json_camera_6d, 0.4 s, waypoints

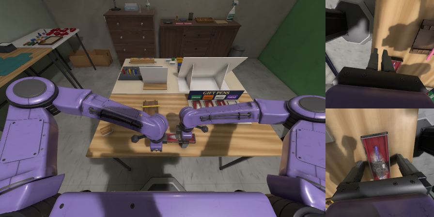R 115 167 626, 0 63 78, -1 78 -63, 94. L -26 192 549, 0 62 79, 1 -79 62, 14. Base. Head 0 52. Camera 612, 0 -62 -78
{"right": {"position": [0.115, 0.167, 0.626], "rotation": [1.000, 0.004, -0.009, -0.009, 0.778, -0.628], "gripper": 0.094}, "left": {"position": [-0.026, 0.192, 0.549], "rotation": [-1.000, -0.009, 0.012, 0.014, -0.786, 0.619], "gripper": 0.014}, "base": [0.000, 0.000, 0.000], "head": [-0.001, 0.901]}

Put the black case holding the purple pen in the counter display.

{"right": {"position": [0.115, 0.168, 0.627], "rotation": [1.000, 0.004, -0.008, -0.008, 0.785, -0.619], "gripper": 0.054}, "left": {"position": [-0.026, 0.192, 0.549], "rotation": [-1.000, -0.009, 0.012, 0.014, -0.785, 0.619], "gripper": 0.054}, "base": [0.000, 0.000, 0.000], "head": [-0.001, 0.901]}
